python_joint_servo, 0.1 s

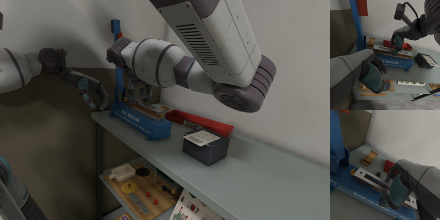R joints 67 9 -91 114 18 -103 97, 468 215 109, 3 4 -100, 100 0 3, 17, tips 24 32 134, 26 82 136, 9 56 79. L joints -32 15 30 140 66 -66 18, 293 273 107, 6 -71 -70, -98 -19 11, 30, tips 21 -33 153, 30 -83 155, 6 -83 155. Torso joints 554. Base. Camera -27 -439 334, 68 68 -29, 72 -68 10
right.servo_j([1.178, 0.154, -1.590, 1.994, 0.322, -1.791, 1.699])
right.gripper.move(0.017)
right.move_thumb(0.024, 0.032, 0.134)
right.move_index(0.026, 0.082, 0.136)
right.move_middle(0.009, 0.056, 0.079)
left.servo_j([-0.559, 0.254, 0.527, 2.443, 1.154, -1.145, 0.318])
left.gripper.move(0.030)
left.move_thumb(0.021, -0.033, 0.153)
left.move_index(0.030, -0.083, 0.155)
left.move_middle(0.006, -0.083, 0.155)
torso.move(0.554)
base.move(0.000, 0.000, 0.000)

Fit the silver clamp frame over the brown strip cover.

right.servo_j([1.174, 0.154, -1.593, 1.991, 0.318, -1.789, 1.700])
right.gripper.move(0.002)
right.move_thumb(0.023, 0.036, 0.131)
right.move_index(0.027, 0.076, 0.133)
left.gripper.move(0.031)
left.move_thumb(0.022, -0.033, 0.153)
